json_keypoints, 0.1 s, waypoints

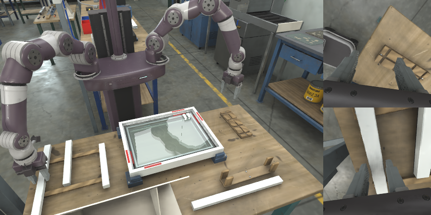R 422 -462 37, -1 0 -100, 9 100 0, 36. L 323 505 120, 1 1 -100, 96 29 1, 73. Base. Camera 1036 -189 741, -73 30 -61, 39 92 -1
{"right": {"points": [423.0, -461.6, 157.0, 419.2, -489.6, 37.1, 424.3, -434.2, 36.9]}, "left": {"points": [322.6, 504.6, 240.2, 367.7, 518.7, 120.5, 278.9, 491.9, 119.8]}, "base": [0.0, 0.0, 0.000]}

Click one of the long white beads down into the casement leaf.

{"right": {"points": [422.5, -461.6, 157.1, 421.0, -471.9, 37.1, 423.0, -452.0, 37.1]}, "left": {"points": [322.6, 504.7, 240.6, 367.6, 518.4, 120.9, 278.7, 492.0, 120.4]}, "base": [0.2, -0.8, 0.000]}
